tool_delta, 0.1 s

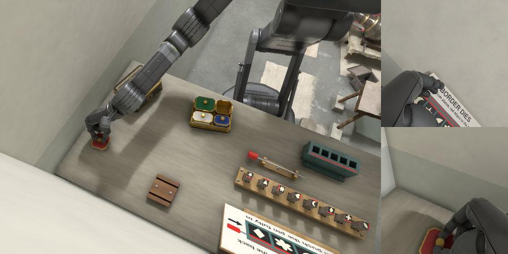R -291 756 287, -14 89 -43, -95 0 31, 2, tips 15 34 124, 16 59 125, 6 44 73, -10 40 65, -22 39 58. L 622 475 143, -99 -1 -13, -13 4 99, 96, tips 15 12 123, 21 -106 124, 4 -106 125, -13 -107 122, -28 -104 102. Base. Camera 1580, 2 91 40, 100 -3 0

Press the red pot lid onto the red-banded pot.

R500500500500500500499t501514495i502487495m500500497r500500497l501500498 L500500500500500500500 B500500500
